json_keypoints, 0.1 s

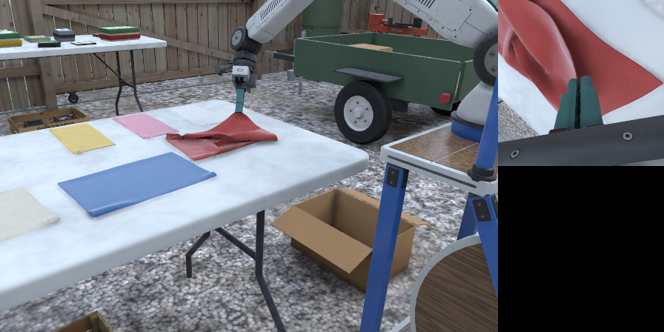R 849 272 802, -36 40 -84, 57 -62 -54, 2. Camera -160 1045 1159, 71 -58 -40, -62 -78 2
{"arm": {"points": [892.7, 224.5, 902.7, 842.6, 279.0, 807.6, 855.4, 265.2, 795.6]}}

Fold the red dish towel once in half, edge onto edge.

{"arm": {"points": [915.4, 186.5, 885.0, 863.8, 243.5, 792.1, 877.3, 228.6, 778.6]}}
